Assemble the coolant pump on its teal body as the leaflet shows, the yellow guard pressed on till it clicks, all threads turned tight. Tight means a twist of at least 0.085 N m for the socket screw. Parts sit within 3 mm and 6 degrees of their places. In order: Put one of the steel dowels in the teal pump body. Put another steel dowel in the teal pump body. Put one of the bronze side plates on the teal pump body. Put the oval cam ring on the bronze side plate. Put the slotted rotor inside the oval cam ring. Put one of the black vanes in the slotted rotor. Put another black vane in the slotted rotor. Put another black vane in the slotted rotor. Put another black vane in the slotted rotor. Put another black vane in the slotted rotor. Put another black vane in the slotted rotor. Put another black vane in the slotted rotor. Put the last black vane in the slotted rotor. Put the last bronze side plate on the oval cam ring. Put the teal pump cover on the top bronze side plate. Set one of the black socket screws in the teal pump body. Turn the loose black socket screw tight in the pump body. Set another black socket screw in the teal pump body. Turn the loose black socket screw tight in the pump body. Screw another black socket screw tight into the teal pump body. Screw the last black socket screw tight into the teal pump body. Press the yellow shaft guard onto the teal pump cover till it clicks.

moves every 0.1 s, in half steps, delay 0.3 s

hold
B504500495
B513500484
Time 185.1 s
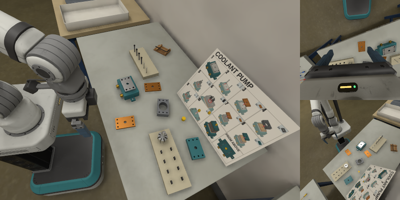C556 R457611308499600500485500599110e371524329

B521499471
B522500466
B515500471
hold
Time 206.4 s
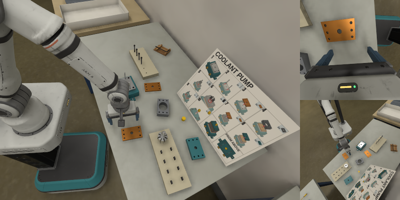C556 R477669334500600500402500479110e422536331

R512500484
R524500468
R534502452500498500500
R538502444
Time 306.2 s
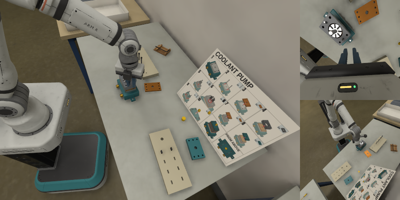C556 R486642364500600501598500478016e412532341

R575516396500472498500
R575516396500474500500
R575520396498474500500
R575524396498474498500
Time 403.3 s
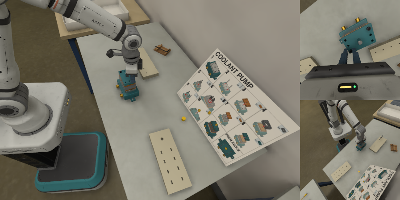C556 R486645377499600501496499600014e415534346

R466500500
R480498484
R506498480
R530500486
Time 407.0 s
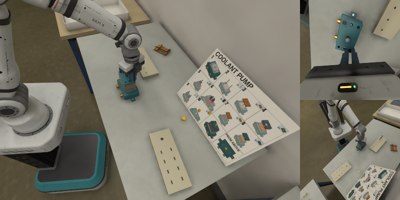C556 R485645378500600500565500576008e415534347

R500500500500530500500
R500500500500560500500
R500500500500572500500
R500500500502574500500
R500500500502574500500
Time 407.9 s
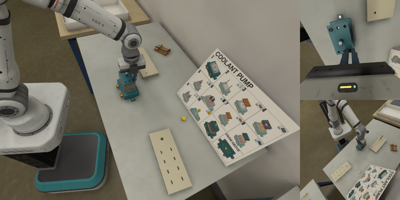C556 R485645378500600501597500526009e415534347

hold
hold
hold
R500500500500500500514
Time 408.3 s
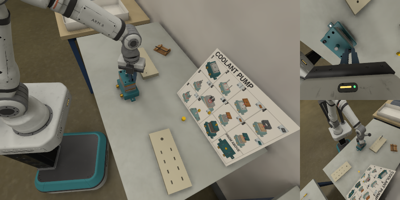C556 R485645378500600501598500480008e414534347

hold
hold
hold
hold
hold
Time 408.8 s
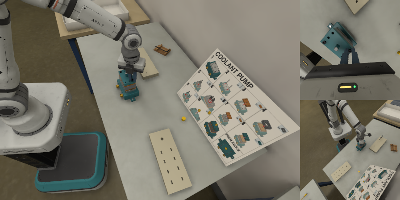C556 R485645378500600501598500479014e414534347

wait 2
R500484502500498500500
R500468508500494500500
R500464524500480500500
R500468546498466500500
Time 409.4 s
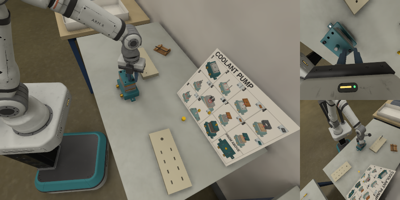C556 R485645378500600501598500480022e414534347

R502476576498446500500
R499488598500426500500
R501500608500412500500
R501506610500406500500
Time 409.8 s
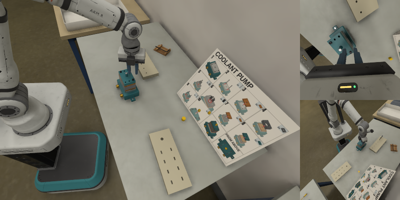C556 R485637385500600500600500499022e412533348

R501510608500402500500
R499512606500400500500
R499514608500400500500
R499518608500402500500
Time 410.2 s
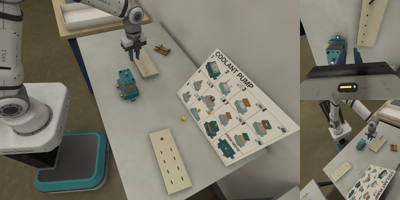C556 R486637408500600500579500561022e417537358

R501526608500408500500
R501532602502416500500
R502540580502434500500
R500544554502454500500
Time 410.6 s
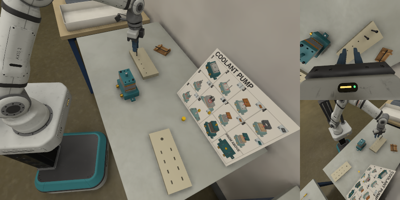C556 R486641432500600499516501599022e422546372

R500536528502474500500
R500526510500488500500
R500512502
R500504500
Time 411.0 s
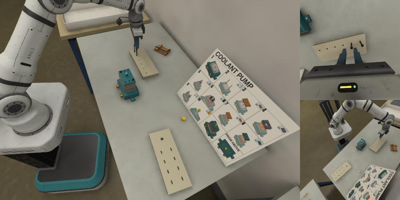C556 R486649448499600500472500596022e427556383

hold
hold
hold
hold
hold
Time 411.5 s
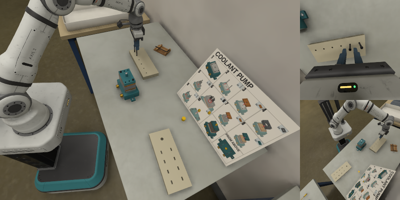C556 R486652448499600500469500595022e428558385

R500506500
R500514500
R500518500
R500514500
R500508500
hold
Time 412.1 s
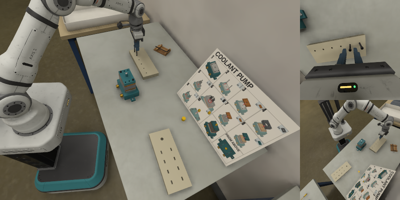C556 R486654448500600500469500595022e428559385

hold
R500498500500500500478
hold
hold
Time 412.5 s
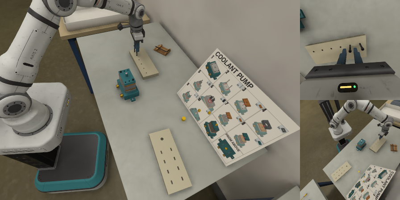C556 R486656448499600500469500595022e428560386

hold
hold
hold
hold
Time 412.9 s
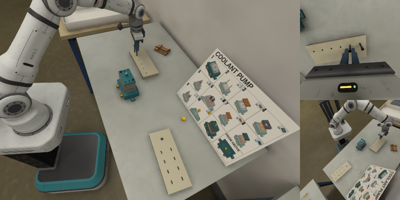C556 R486655448499600500469500595008e428560386

hold
R498484500
R498466498500498500500
R498452494500492498500
R498446484500484498500
R494440460500464500500
R488436432500442500500
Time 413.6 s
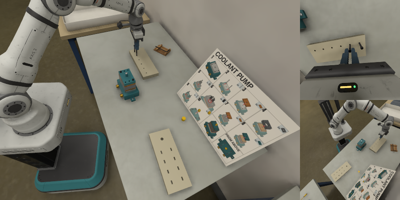C556 R486652448499600500469500595008e427558385

R484436410500420500500
R483440396498406500500
R481446390498398500500
R481452386498396500500
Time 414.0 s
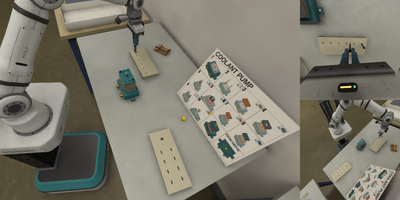C556 R484639440500600500444500583008e423549377

R481460388498404500500
R483470396498416500500
R484486414498436500500
R488502434498456500500
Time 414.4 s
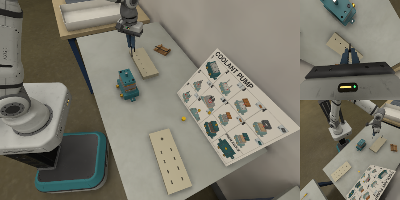C556 R481627416500600501403500523008e413537360

R494516462498476500500
R498522484498488500500
R500514496
hold
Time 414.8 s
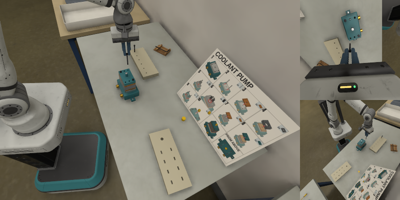C556 R477624397500600501403500474008e405531350

R500500500
hold
hold
hold
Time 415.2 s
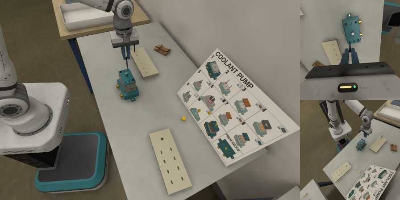C556 R477627395500600500405500469008e405531349

hold
R500500498
R502500494
R504502492
R502504494
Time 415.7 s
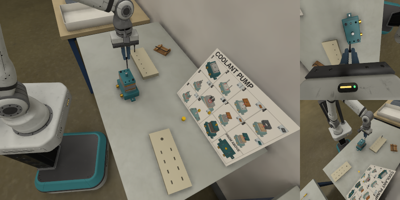C556 R477627395500600500405500469008e405531349

R500506498
R500506500
R500506500
R500506500
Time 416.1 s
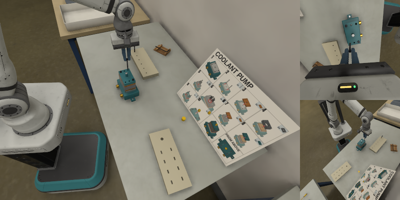C556 R478628394500600500405500469008e406531349

R500506500
R500508500
R500510500
R500510500
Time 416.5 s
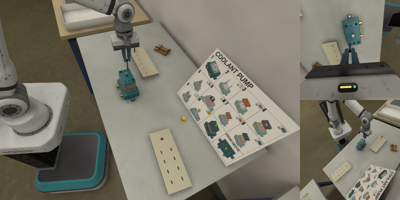C556 R478629394500600500405500469008e406531349

R498510500
R498510500
R500512500
R500512500
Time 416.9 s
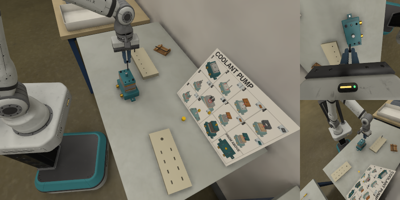C556 R478632394500600500405500469008e407531350

R500510500
R500510500
R500510500
R500510500
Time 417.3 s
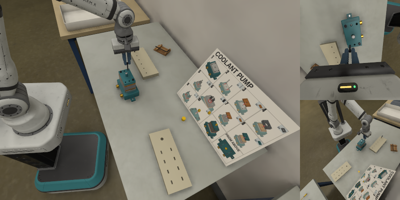C556 R478634394500600500405500469008e408532350

R500510500
R500512500
R500512500
R498510500
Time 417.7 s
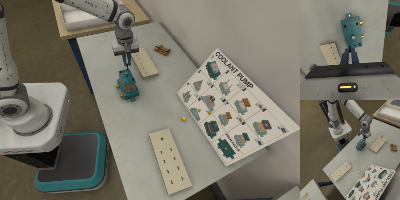C556 R478636394500600500405500469008e409532351

R498510500
R500510500
R500510500
R500510500
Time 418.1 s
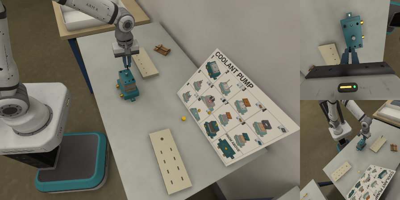C556 R477639394500600500405500469008e410533352

R500510500
R500510500
R500512500
R500512500
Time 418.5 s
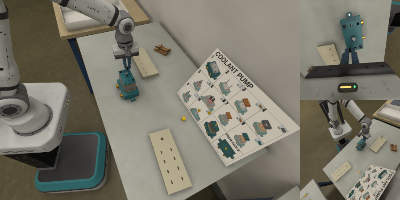C556 R477641394500600500405500469008e411533352

R500510500
hold
R498506500
hold
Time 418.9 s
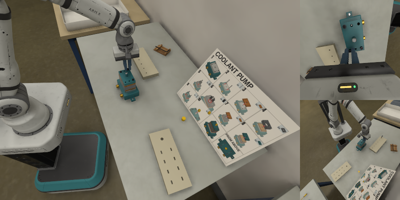C556 R478644394500600500405500469008e412534353

R500500500
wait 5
R498500500500546500500
R498500500500592500500
R498500500502608500500
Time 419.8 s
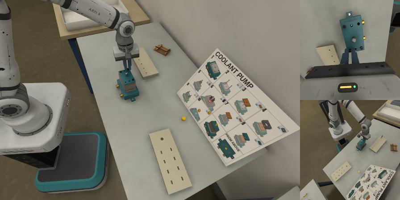C556 R478644394500600500405500469008e412534353

R498500500502608500500
R498500500502608502500
R498500500500610502500
R496500500500610502500
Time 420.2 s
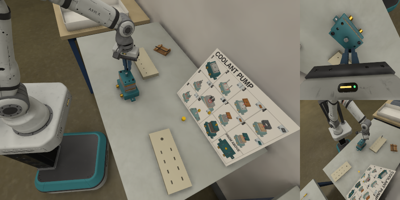C556 R478644394501600500405501532008e412534353

R496500500502602502500
R496500502502564502500
hold
hold
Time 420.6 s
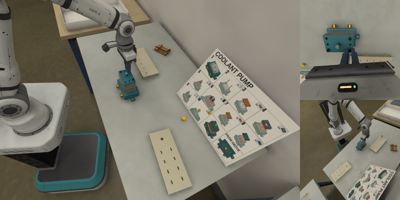C556 R478644394501600500459501591008e412534353

R496500502500500500500
hold
hold
R498500500500500500500
hold
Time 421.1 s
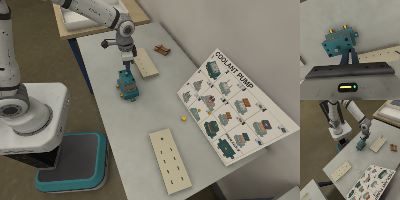C556 R478644394501600500477500597008e412534353

hold
hold
R500500500500500500500
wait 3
R500500500500500500510
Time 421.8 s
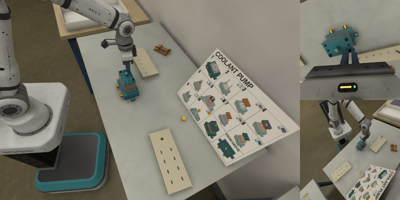C556 R478644394501600500478500598008e412534353

R500500500500500500505
hold
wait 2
R498502504
R496506508500498502500
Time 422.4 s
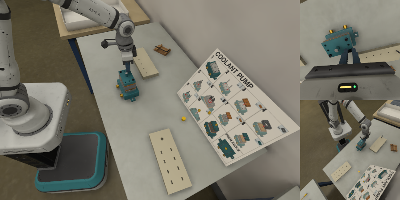C556 R478644394501600500478500598013e412534353

R492506510
R484504508
R484504498
R492502482
R512500480
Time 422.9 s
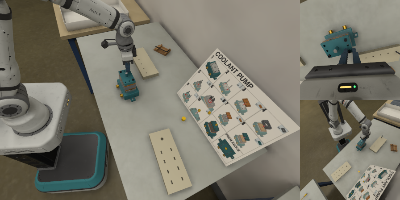C556 R477644395500600499477501597015e412534353

R532500492
R532500506500500500500
R516500520
R490500520
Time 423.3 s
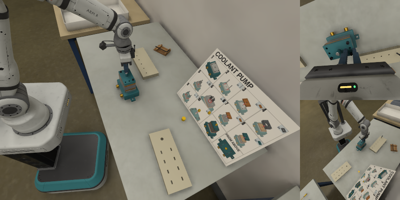C556 R476645393500600500477500597016e411534352

R468500508
R468498494
R482498480
R510498480
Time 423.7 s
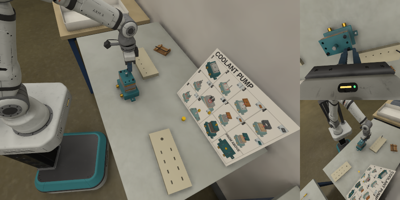C556 R480645395500600500477500597016e414535354

R532500490
R532500506
R516500520
R490500520
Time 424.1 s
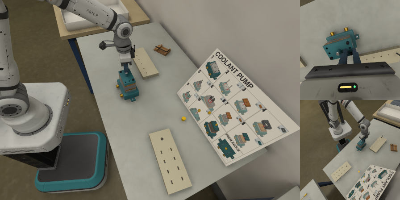C556 R476645393500600500477500597016e411533352

R468500508
R468500494
R484500480
R510500480
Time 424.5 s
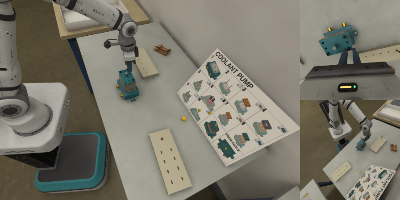C556 R480645395500600500477500597016e414535354

R532500492
R532500506
R516500520
R490498520
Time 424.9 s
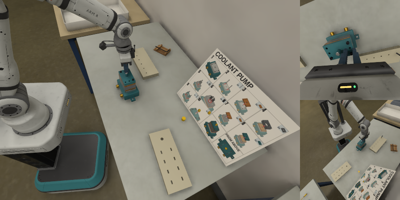C556 R476645393500600500477500597016e411534352

R468500508
R466500494
R484498480
R510498480
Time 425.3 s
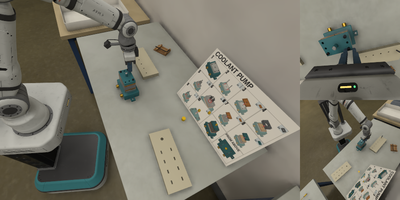C556 R480645395500600500477500597016e414535354

R532500492
R532500506
R516500520
R488500520
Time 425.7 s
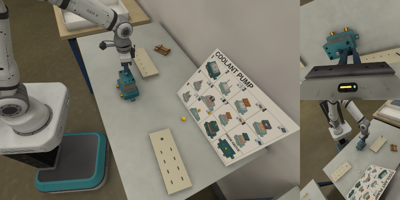C556 R476645393500600500477500597016e411533352

R466500508
R468500494
R484498480
R510498480
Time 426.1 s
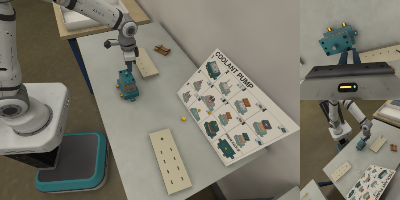C556 R480645395500600500477500597016e414535354

R532500492
R532500506
R516500520
R488500520
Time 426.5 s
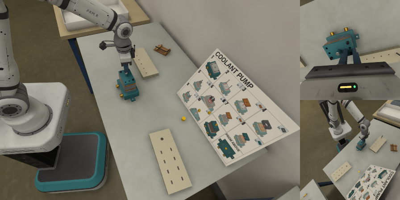C556 R476645393500600500477500597016e411533352

R468500508
R468500494
R484498480
R510498480
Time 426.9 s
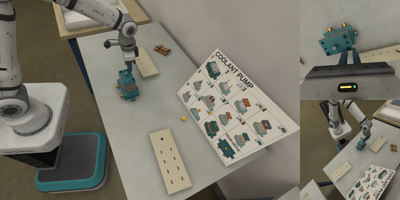C556 R479645395500600500477500597016e414535354

R532500492
R532500506
R516500520
R490500520
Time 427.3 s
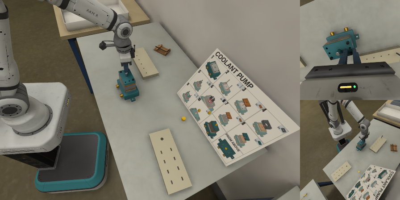C556 R476645393500600500477500597016e411533352

R468500508
R466500494
R484500480
R510500480
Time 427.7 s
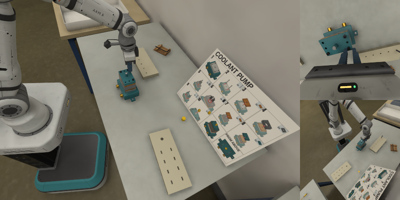C556 R480645395500600500477500597016e414535354

R532500492
R532500506
R516500520
R492500520
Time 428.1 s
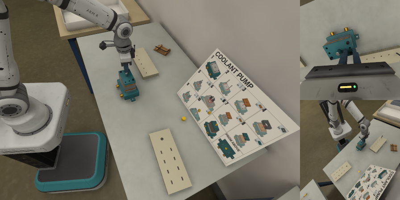C556 R476645393500600500477500597016e411533352

R468500508
R466500494
R480500480
R498498484
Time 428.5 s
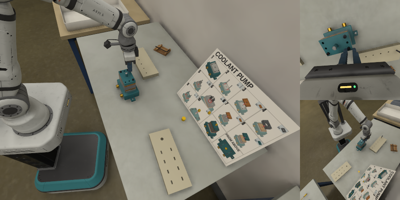C556 R480645395500600500477500597016e414535354

R514498502
R514498508
R508500506
hold
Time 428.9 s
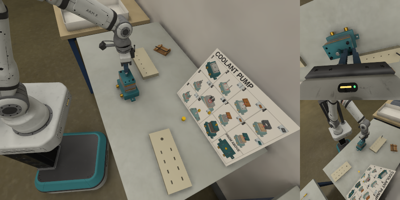C556 R476645393500600500477500597015e411533352

hold
R500500500500500500487
hold
hold
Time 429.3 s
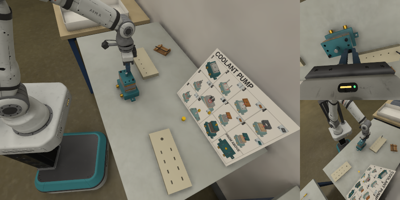C556 R478645394500600500477500597013e412534353

hold
hold
R500500500500518500500
R500500500500546500500
